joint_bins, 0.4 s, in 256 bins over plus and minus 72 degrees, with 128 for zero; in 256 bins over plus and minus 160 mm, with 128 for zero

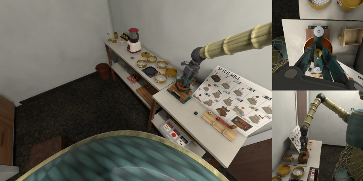R joints 125 11 31 93 -45 -46 -2, 796 -59 163, 2 1 -100, 73 -69 1, 22. Torso joints 736. Camera 118 33 731, 58 28 -77, 44 -90 0

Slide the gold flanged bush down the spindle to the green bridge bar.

128 127 128 128 128 128 128 0 128
